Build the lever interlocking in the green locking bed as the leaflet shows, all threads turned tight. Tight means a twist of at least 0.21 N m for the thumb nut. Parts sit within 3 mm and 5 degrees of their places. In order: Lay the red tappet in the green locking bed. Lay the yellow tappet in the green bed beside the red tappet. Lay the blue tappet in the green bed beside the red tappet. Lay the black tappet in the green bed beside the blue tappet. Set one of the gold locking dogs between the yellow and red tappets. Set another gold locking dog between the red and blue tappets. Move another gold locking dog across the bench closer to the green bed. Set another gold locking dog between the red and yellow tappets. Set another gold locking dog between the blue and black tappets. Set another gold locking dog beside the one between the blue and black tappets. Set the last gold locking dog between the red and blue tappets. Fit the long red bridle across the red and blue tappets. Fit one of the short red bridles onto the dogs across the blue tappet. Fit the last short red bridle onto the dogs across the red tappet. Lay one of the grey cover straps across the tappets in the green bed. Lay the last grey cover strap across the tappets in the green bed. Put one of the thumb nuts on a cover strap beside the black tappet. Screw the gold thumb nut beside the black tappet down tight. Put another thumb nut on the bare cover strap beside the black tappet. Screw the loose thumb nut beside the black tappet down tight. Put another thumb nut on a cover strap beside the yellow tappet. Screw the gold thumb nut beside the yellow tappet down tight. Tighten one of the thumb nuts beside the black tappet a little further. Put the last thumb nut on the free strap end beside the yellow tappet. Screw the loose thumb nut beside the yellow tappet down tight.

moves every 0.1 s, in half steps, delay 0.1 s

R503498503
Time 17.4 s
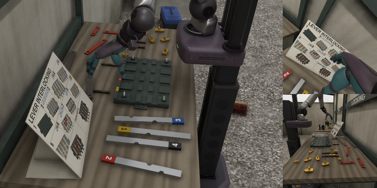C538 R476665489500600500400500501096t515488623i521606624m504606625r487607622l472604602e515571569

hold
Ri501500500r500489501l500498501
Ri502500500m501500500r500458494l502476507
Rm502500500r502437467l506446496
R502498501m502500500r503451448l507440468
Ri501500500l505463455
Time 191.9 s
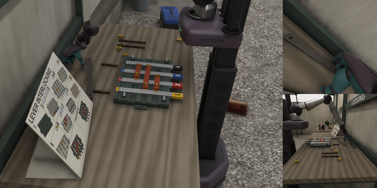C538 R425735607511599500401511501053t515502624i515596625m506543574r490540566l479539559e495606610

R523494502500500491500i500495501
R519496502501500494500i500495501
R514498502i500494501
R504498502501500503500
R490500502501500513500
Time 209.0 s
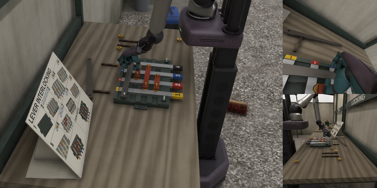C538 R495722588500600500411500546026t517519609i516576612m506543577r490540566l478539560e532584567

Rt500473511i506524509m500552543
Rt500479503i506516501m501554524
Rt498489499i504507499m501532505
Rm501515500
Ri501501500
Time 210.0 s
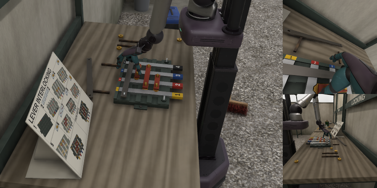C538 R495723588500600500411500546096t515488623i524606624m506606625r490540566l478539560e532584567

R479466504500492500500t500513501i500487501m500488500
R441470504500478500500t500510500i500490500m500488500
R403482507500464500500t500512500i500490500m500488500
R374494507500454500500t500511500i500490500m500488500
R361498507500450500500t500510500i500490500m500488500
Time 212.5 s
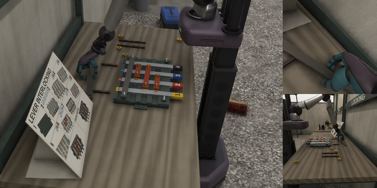C538 R446735590511599498401511487037t515521625i523573625m506572625r490540566l478539560e499599606

hold
Rt500505500i500496500m500495500
hold
Rt500505500i500496500m500495500
Rt500505500i500496500m500495500
Rt500505500i500496500m500496500
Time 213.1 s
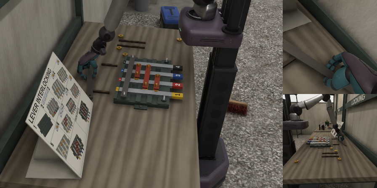C538 R446736590511599498401511487026t515526625i523568625m506566625r490540566l478539560e499600606

Rt500499500i500496500m500495500
Ri500496500m500501500
Rt500499499i500496500m500501500
Rt500507499i500498500m500497499
Rt501519495i499493498m500491497r500500498l501501498
Rt503529490i498488495m499486494r500500497
Rt503531488i498485494m499485493r500500497l501501497
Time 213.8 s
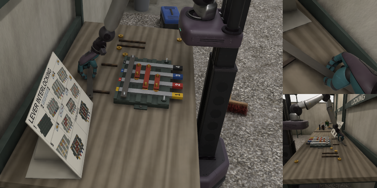C538 R446736590511599498401511487021t515528624i524564625m507564625r490540565l479539558e499600606

R502488501m499484493r500500497
R502470501501500503500r500500497l500500498
R507444503501500507500r500500497l500500498
R517414506502500514500r500500497l500500498
R537402515502504516500
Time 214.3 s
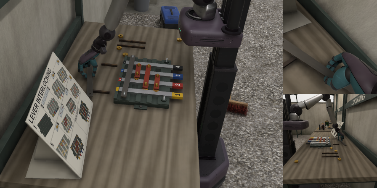C538 R446731590509600499401509487020t515529624i524564625m506564625r490540560l479540555e502594605

R562408523502508516500r500501497l500501498
R585430531501510512500
R602458537501512507500
R609478540501514503500r499501499l500501498
R611490541500514500500
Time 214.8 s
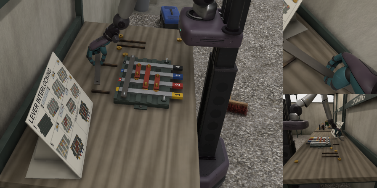C538 R460717595500600500400500493020t515528624i524564625m506564625r490541557l478541552e512580604

R613494542500514500500
R613496542500514500500r500502499
R614496540500514500500
R614498540501514498500
R610498538501512498500
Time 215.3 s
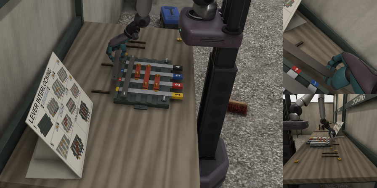C538 R483716603499600500400499503020t515528624i524564625m506564625r490543556l478542551e515577604

R600498536500512500500
R576496530
R546496519
hold
hold
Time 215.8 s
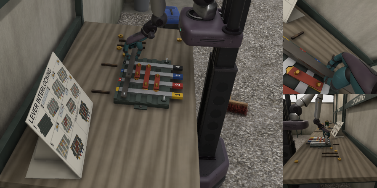C538 R499716609499600500400499509020t515528624i524563625m506564625r490543556l478542551e513579605

hold
hold
B496502500
B488507500
B475515500
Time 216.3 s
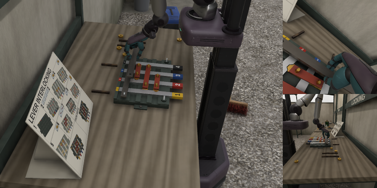C538 R501717608500600500400500509020t515528624i524564625m506564625r490543556l478542551e515579603

B463522500
B454528500
B446529503
B444528504
B448528502
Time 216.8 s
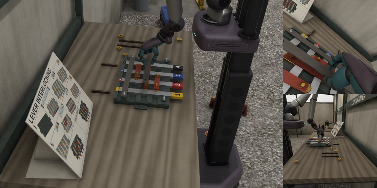C538 R527716591499600500400499509020t515528624i524563625m506564625r490543556l478542551e539579587

R482502516498502499500 B458525499
B470520497
B483513497
hold
hold
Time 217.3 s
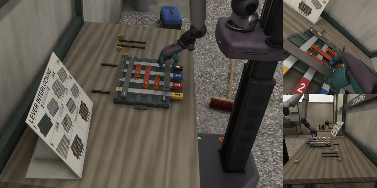C538 R541716584499600500400499510020t515528624i524563625m506564625r490543556l478542551e553579580

hold
hold
hold
hold
hold
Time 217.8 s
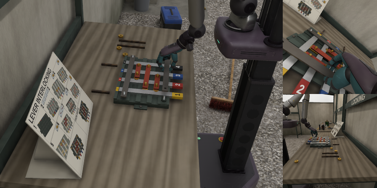C538 R539716584499600500400499510020t515528624i524563625m506564625r490543556l478542551e553579580

hold
hold
R500502500503500499500
R499510497505500498500
R499516497505500498500
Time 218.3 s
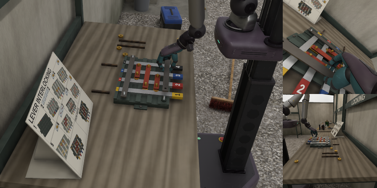C538 R539717584500600500400500510020t515528624i524563625m506564625r490543556l478542551e553579580

R500518500
R501518503503500499500
R504518502
hold
R502504501
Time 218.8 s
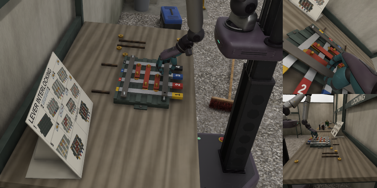C538 R539722584501600503400501510020t515528624i524564625m506564625r490543556l478542551e549584576

hold
hold
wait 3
R501494503
hold
hold
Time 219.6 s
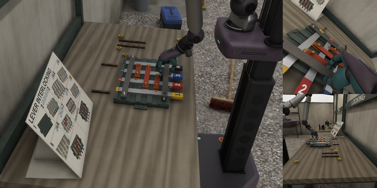C538 R539722584501600503400501510020t515528624i524563625m506564625r490543556l478542551e549585576

R501496503
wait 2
R502500501
R502504501499500502500
R502508501
R504508502
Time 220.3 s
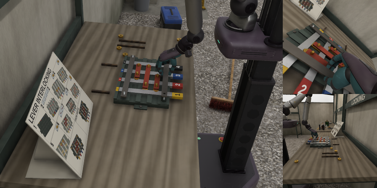C538 R539723584500600503400500510020t515528624i524564625m506564625r490543556l478542551e548586576

R504510502
R502510501
hold
R502502501i498486496
hold
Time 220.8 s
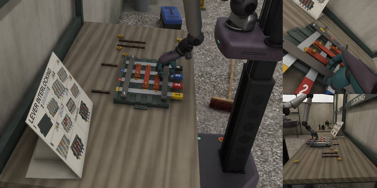C538 R539725584500600503400500510020t515528624i524563625m506563625r490543556l478542551e546589576

hold
hold
R502502501500500504500
R504508502500500509500
R504512502501500513500
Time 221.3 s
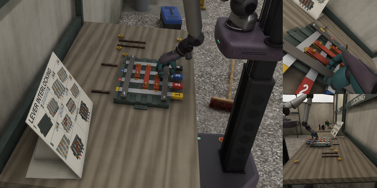C538 R539726584498600503401498510020t515528624i524563625m506563625r490543556l478542551e545591575

R504514502501498513500
R504510502500498511500
hold
R502500501
R502500501500500500500
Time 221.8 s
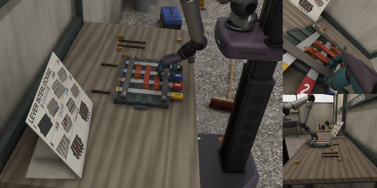C538 R539728584491600503401491510020t515528624i524563625m506563625r490543556l478542551e542597573

hold
hold
hold
R500502500t501516496i499493498m500492497
Rt501500500i500499500m500499500
Rt500498500i500502500m500502500
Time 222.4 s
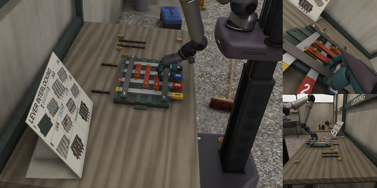C538 R539728584491600503401490510022t515527625i524563626m506563625r490543556l478542551e542598572

Rt500497500i500504500m500505500
Ri500504500
Rt500498499i500503500m500505500
Rm500505501
Rt500499500m500505501
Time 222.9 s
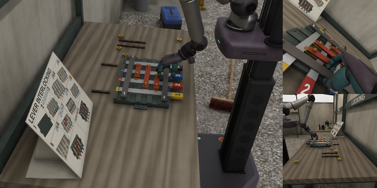C538 R539728584491600503401490510028t515523624i524568625m505565624r490543556l478542551e542598572

R501488503498500495500i500501500m501506501
R500464504496498489500
R503446528495488487500m501506502
R512438565496472485500m501505501
R526452604499456488500t500501500m500499500r500499502l500499501
